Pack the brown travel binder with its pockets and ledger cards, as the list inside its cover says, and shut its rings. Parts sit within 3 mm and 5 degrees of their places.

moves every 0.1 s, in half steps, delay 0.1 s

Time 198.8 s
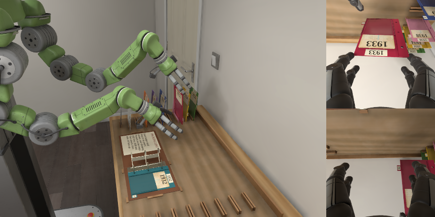C528 R510634470578560520475500597126t518421644i518579644m482578644r482421644e392614431 L522601504557580516475498597121t518569647i518432646m482438649r482561649e424596508

R491482566510500463500
R491482566510500463500 L498500503
R492482565512500462500
R492482565510500461500
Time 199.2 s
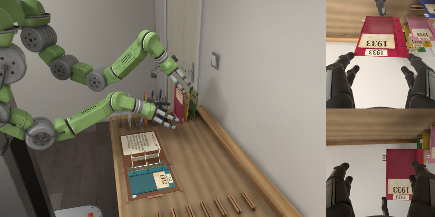C528 R509629483590536523475500597126t518421644i518579644m482578644r482421644e387619430 L523601505558580516475498597121t518569647i518432646m482438649r482561649e425596508

R492482565509500462500
R492484562509498465500
R493484556510498468500
R493488542507500476500
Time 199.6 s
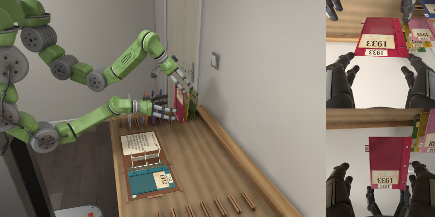C528 R508625496596510525475499597126t518421644i518579644m482578644r482421644e387625432 L523601505558580516475499597121t518569647i518432646m482438649r482561649e425596508

R496490527504500483500
R498494511
hold
hold
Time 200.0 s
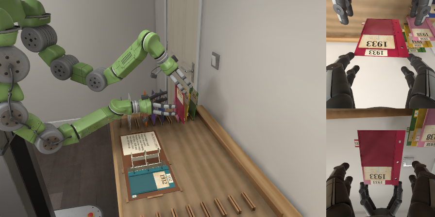C528 R508624502597500526474499597126t518421644i518579644m482578644r482421644e389628435 L523601505558580516475499597121t518569647i518432646m482438649r482561649e425596508

hold
R503500502t500503502i500497502m500498502r500503502
R511500505501500498500t500506503i500493503m500496502r500505502
R523502509503498499500t500506503i500492503m500494502r500507503
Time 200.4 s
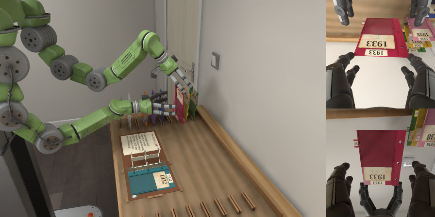C528 R508624502597500526474499597126t518422645i518578645m482578645r482422645e389628435 L523601505558580516475499597121t518569647i518432646m482438649r482561649e425596508

R532506510503498499500t500501500i500499500m500499500r500501500
R537508510504498498500t500498499m500501500r500499500
R535506512
R526504508503500499500t500499500
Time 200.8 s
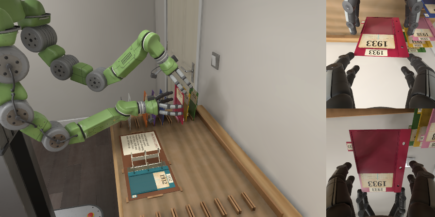C528 R516625504596498527473497596126t518425646i518575646m482576646r482425646e394628438 L523601505558580516475499597121t518569647i518432646m482438649r482561649e425596508

R515502506503500499500
hold
hold
hold
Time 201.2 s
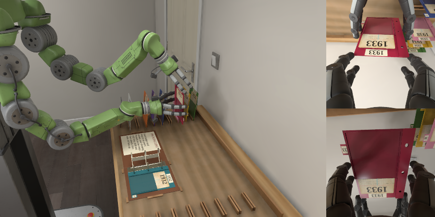C528 R519626505596497527473496596126t518424646i518575646m482576646r482424646e397627441 L523601505558580516475499597121t518569647i518432646m482438649r482561649e425596508

hold
Rt500505501i500498501m500496501r500504501
Rt500507501i500493501m500490501r500509501
Ri500489501m500489501r500511501
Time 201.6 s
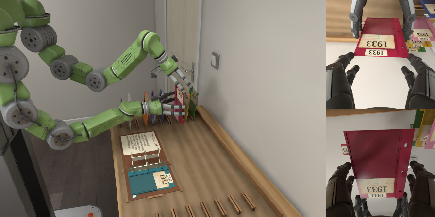C528 R519626505596497527473496596126t518427646i518574646m482574646r482426646e397627440 L523601505558580516475499597121t518569647i518432646m482438649r482561649e425596508

Rt500504500i500495500m500496500r500505500
Rt500500501i500500501m500498501r500502501
Rt500504502i500494503m500492503r500508503
Rt500507503i500488504m500487504r500513504
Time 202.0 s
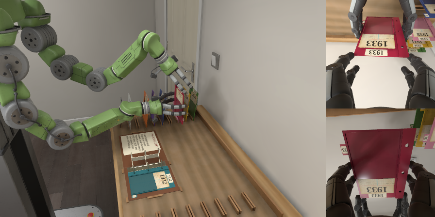C528 R519626505596497527473496596124t518430647i518570647m482569646r482431646e397627440 L523601505558580516475499597121t518569647i518432646m482438649r482561649e425596508

Rt500507502m500488503r500512503
hold
Ri500490502
hold
Lt500497501i500506502
Lt500499500i500502500
Lt500501500i500499500
Lt500501500i500499500m500498500r500502500
Lt500502500i500498500m500497500r500503500
Lt500502500i500498500m500496500r500504500
Lt500505500i500495500m500494500r500506500
Lm500492499r500508499
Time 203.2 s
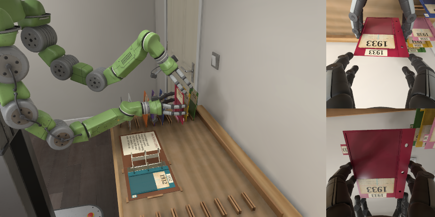C528 R519626505596497527473496596121t518431648i518568647m482568647r482432647e397627440 L523601505558580516475499597126t518572646i518429646m482435649r482565648e425596508

Lm500493498r500507498
Lr500505498
R498500499 Lm500497499
R497506498 L499490502t500499500m500498499r500502499
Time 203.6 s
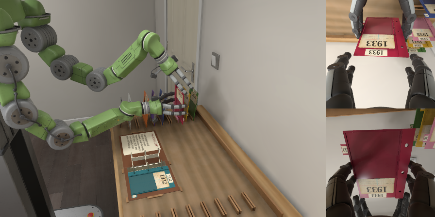C528 R519626505596497527473496596121t518431648i518568647m482568647r482432647e397627440 L523601505558580516475499597126t519576646i518424646m482427647r482573647e425596508

R496512492499500502500 L500484507
R493518478497500508500 L503482524
R490520462496500517500 L508488542499498502500
R487516445492500526500 L518506566
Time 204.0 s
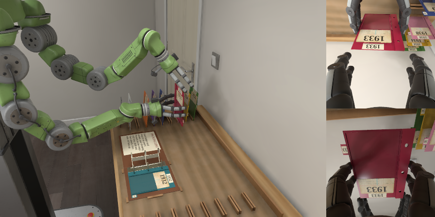C528 R518629503596500527473496596121t518431648i518568647m482568647r482432647e396628439 L523599507558580516475498597126t518575646i518424646m482425646r482575646e426594509

R486510435490500532500 L523524586499500502500
R485506429490500537500 L528536597498500503500
R487504431488500538500 L531538601
R488504429488500538500 L529540602499500502500
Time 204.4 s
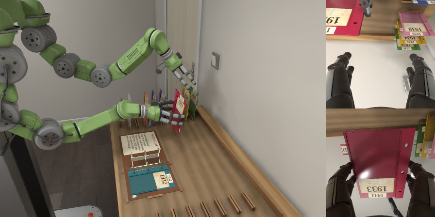C528 R516632490594522526474496597121t518431648i518568647m482568647r482432647e391621433 L528603523556581515475499597126t518575646i518424646m482425646r482575646e428594518

R488504429488498538500 L528542601499500502500
R487506431490498539500 L522542600499498502500
R487506431490500539500 L514544597
R486506428488500538500 L502548589500500500500
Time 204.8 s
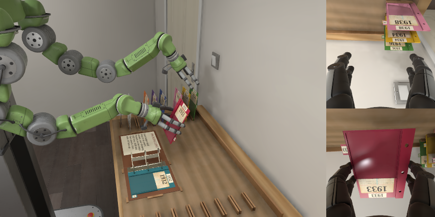C528 R513634475584549524474497597121t518431648i518568647m482568647r482432647e390614430 L535612544554583515474500597126t519575646i518424646m482425646r482575646e431592529

R485506429488500538500 L492548579
R479512432488500538500 L488538557
R473516433488502538500 L488524535
R466524436488502538500 L493510514
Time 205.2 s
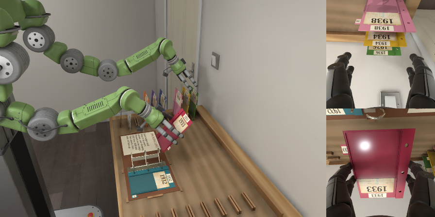C528 R510637460567571520474497597121t518431648i518568647m482568647r482432647e393608430 L535621561554583514474500597126t519575646i518424646m482425646r482575646e429594537

R461528437487500540500 L495502504
R458530437487500540500
R458530437487502540500e532484495
R458530440488502538500e535492495
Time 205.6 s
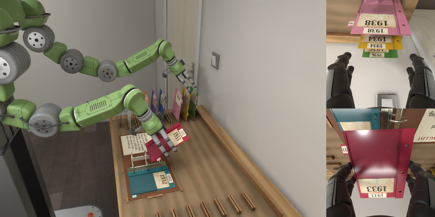C528 R501643447545588514474498597121t518431648i518568647m482568647r482432647e397603428 L534623563554583515474500597126t519575646i518424646m482425646r482575646e428595538

R458530440488500538500e535492495
R461534444488500538500
R463538451489502534500t500505501r500513503
R469544464491502528500
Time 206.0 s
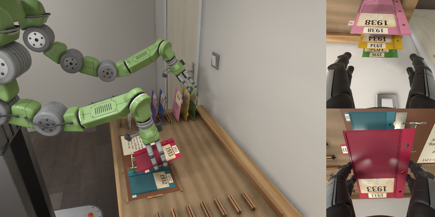C528 R492650435520598506475499597121t518431648i518568647m482568647r482432647e403601427 L534623563554583515474500597126t519575646i518424646m482425646r482575646e428595538

R476546479493500522500
R484538492495500514500
R489528498497500508500
hold
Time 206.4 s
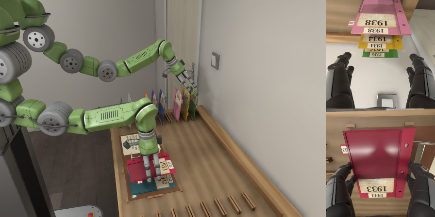C528 R487660429504600502475499597121t518431647i518568647m482568647r482432647e407601427 L534623563554583515474500597126t519575646i518424646m482425646r482575646e428595538

hold
R497498501
hold
L498498499t500502499i500499499m500498499r500502499
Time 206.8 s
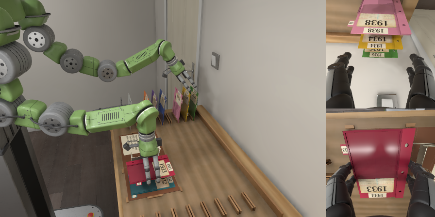C528 R486661429503600501475500597121t518431647i518568647m482568647r482432647e407602427 L534623563554583515474500597126t519575646i518424646m482425646r482575646e428595538

R498500499 L503502499
R497504501 L507510500
R499508502500502500500 L511522502498500499500
R499512502 L512530503
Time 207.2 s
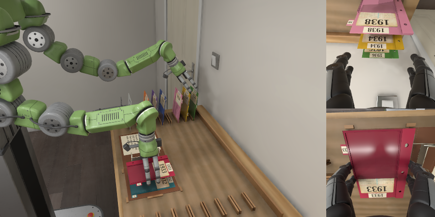C528 R486662429503600501475500597121t518431647i518568647m482568647r482432647e407602427 L535624563554583515474500597126t518577645i518424645m482423645r482577645e429594538

R497516501 L508534503
R497520501 L502530501500502500500
R497524501 L496524499
R498526499 L496514499
